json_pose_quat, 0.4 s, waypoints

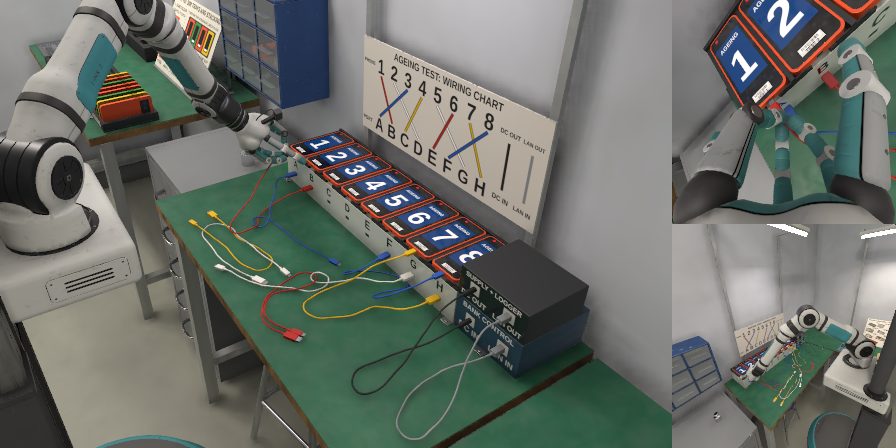R 654 361 108, 67 -11 -73, -72 11 -68, 4, tips 0 -8 143, 90 -29 145, 9 7 145, -9 7 145, -89 -29 145. Base. Camera 38 -933 861, 42 71 -57, 85 -52 -1
{"arm": {"position": [0.654, 0.361, 0.108], "rotation": [0.238, -0.607, 0.705, -0.279], "gripper": 0.004, "thumb": [0.000, -0.008, 0.143], "index": [0.090, -0.029, 0.145], "middle": [0.009, 0.007, 0.145], "ring": [-0.009, 0.007, 0.145], "little": [-0.089, -0.029, 0.145]}, "base": [0.000, 0.000, 0.000]}

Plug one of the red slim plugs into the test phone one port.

{"arm": {"position": [0.654, 0.362, 0.110], "gripper": 0.000, "thumb": [0.000, -0.007, 0.143], "middle": [0.004, 0.005, 0.143], "ring": [-0.004, 0.005, 0.142]}}
